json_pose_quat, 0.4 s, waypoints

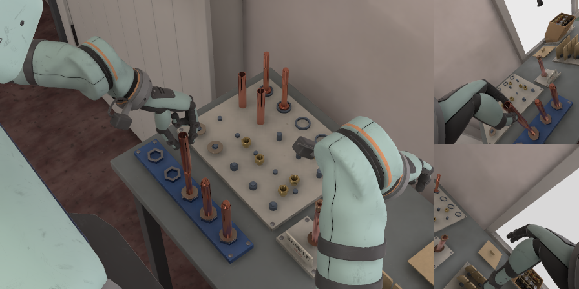R 449 -130 269, 0 0 -100, 100 0 0, 81, tips 13 -10 103, 18 89 104, 3 90 105. L 349 201 155, -2 -25 -97, -98 18 -3, 5, tips 12 -26 104, 14 -50 106, 6 -38 53. Base. Camera 2 -404 998, 35 52 -78, 79 -61 -4
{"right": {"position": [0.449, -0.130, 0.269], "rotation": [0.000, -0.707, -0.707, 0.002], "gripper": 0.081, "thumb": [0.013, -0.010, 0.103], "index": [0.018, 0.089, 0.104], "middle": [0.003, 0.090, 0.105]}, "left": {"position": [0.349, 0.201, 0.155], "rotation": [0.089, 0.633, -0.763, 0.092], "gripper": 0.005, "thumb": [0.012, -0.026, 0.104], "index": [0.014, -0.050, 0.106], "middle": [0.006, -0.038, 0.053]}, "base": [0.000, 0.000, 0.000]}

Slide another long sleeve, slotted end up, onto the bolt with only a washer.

{"right": {"position": [0.448, -0.130, 0.269], "rotation": [0.000, -0.707, -0.707, 0.001]}, "left": {"position": [0.347, 0.203, 0.106], "rotation": [0.089, 0.632, -0.763, 0.101], "gripper": 0.000, "thumb": [0.014, -0.034, 0.102], "index": [0.014, -0.042, 0.103]}}
